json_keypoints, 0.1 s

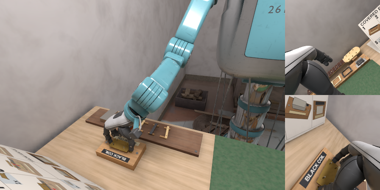R 495 -417 39, -1 -1 -100, 2 -100 1, 42, tips 14 7 124, 15 85 125, 6 45 63. L 480 14 419, 0 0 -100, -100 0 0, 96, tips 15 12 123, 21 -106 124, 4 -106 125. Base. Camera 773 -169 414, -77 -42 -48, -45 89 -7
{"right": {"points": [496.2, -414.8, 159.2, 494.5, -385.4, 38.8, 495.7, -447.7, 39.7], "thumb": [14.2, 7.3, 124.3], "index": [14.9, 84.7, 125.5], "middle": [6.3, 44.7, 62.6]}, "left": {"points": [480.0, 14.0, 538.6, 422.0, 13.9, 418.6, 538.0, 14.0, 418.6], "thumb": [15.2, 12.0, 123.1], "index": [21.2, -105.7, 124.2], "middle": [4.1, -106.2, 125.3]}, "base": [0.0, 0.0, 0.000]}

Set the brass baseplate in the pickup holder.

{"right": {"points": [495.8, -415.2, 155.9, 494.0, -386.3, 35.4, 495.2, -447.7, 36.3], "thumb": [14.8, 6.8, 124.3], "index": [14.9, 84.8, 125.5]}, "left": {"points": [480.1, 14.0, 538.6, 422.1, 13.9, 418.6, 538.1, 14.0, 418.6]}, "base": [-0.1, 0.2, 0.000]}
